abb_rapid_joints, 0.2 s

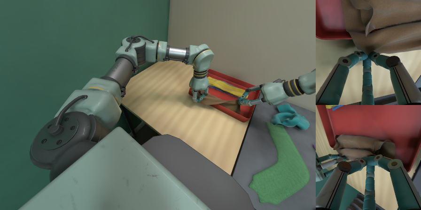R joints 88 25 -82 69 -96 85 -42, 617 -48 95, 3 56 -83, -53 -70 -48, 0, tips 0 -6 147, 7 0 142, -4 8 148. L joints 94 35 -97 91 -106 89 -29, 541 135 40, 0 -22 -97, 54 -82 19, 0, tips 0 7 148, 7 -5 148, -3 -5 146. Torso joints 254. Base. Camera 86 49 484, 49 41 -77, 64 -77 0
T_ROB_R: MoveAbsJ [87.6,25.5,-81.6,69.0,-95.5,85.3,-42.2], vmax, fine, tool0;
T_ROB_R: g_MoveTo 0.0;
T_ROB_R: Set_thumb [0.0,-6.0,147.0];
T_ROB_R: Set_index [7.0,0.2,142.0];
T_ROB_R: Set_middle [-3.9,7.8,147.7];
T_ROB_L: MoveAbsJ [93.5,34.9,-96.7,91.3,-106.1,88.6,-28.7], vmax, fine, tool0;
T_ROB_L: g_MoveTo 0.0;
T_ROB_L: Set_thumb [0.0,7.5,147.6];
T_ROB_L: Set_index [6.5,-5.4,148.2];
T_ROB_L: Set_middle [-3.1,-5.1,145.6];
Set_torso [253.5];
Set_base [0.0,0.0,0.0];

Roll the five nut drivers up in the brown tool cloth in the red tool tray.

T_ROB_R: g_MoveTo 1.4;
T_ROB_R: Set_thumb [0.0,8.2,138.9];
T_ROB_R: Set_index [-2.2,-2.0,137.2];
T_ROB_R: Set_middle [12.8,-7.8,134.0];
T_ROB_L: MoveAbsJ [92.8,36.7,-95.1,92.1,-104.7,87.6,-28.4], vmax, fine, tool0;
T_ROB_L: g_MoveTo 28.3;
T_ROB_L: Set_thumb [0.0,-17.6,132.0];
T_ROB_L: Set_index [-22.8,13.0,123.6];
T_ROB_L: Set_middle [19.9,10.9,125.8];
